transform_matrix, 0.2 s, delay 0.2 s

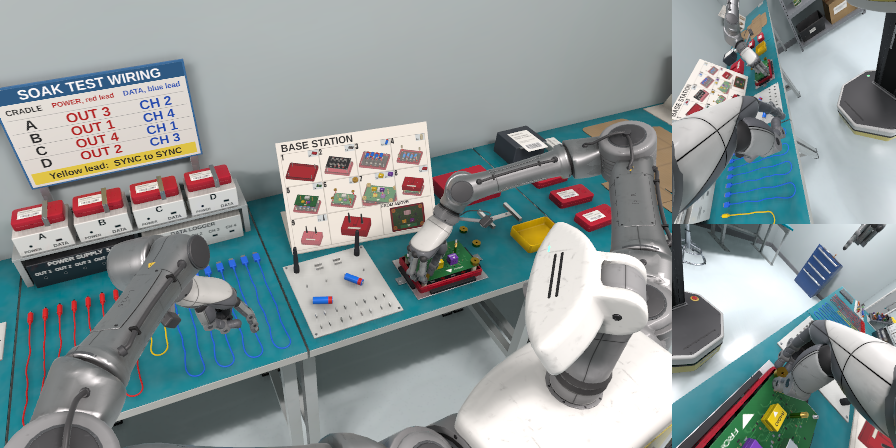R 552 -218 53, 1 0 -100, -11 99 -1, 14, tips 16 35 134, 25 64 135, 7 66 136, -11 47 60. L 511 321 231, 0 14 -99, -7 99 14, 0, tips 27 -85 102, 31 -119 131, 6 -44 70, -11 -41 63. Base. Camera -113 455 998, 65 -40 -65, -54 -84 -1
right matrix: -0.994 -0.112 0.010 0.552 -0.112 0.994 -0.004 -0.218 -0.009 -0.005 -1.000 0.053; gripper: 0.014; thumb: 0.016 0.035 0.134; index: 0.025 0.064 0.135; middle: 0.007 0.066 0.136; ring: -0.011 0.047 0.060
left matrix: -0.998 -0.065 0.003 0.511 -0.064 0.987 0.144 0.321 -0.012 0.144 -0.990 0.231; gripper: 0.000; thumb: 0.027 -0.085 0.102; index: 0.031 -0.119 0.131; middle: 0.006 -0.044 0.070; ring: -0.011 -0.041 0.063
base: 0.000 0.000 0.000

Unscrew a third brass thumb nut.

right matrix: -0.535 -0.845 0.005 0.553 -0.845 0.535 0.005 -0.217 -0.007 -0.002 -1.000 0.053; gripper: 0.000; thumb: 0.017 0.050 0.130; index: 0.025 0.057 0.133; middle: 0.007 0.058 0.132
left matrix: -0.998 -0.065 0.001 0.512 -0.064 0.988 0.143 0.321 -0.010 0.143 -0.990 0.231; thumb: 0.027 -0.085 0.103; middle: 0.006 -0.043 0.070; ring: -0.010 -0.040 0.064
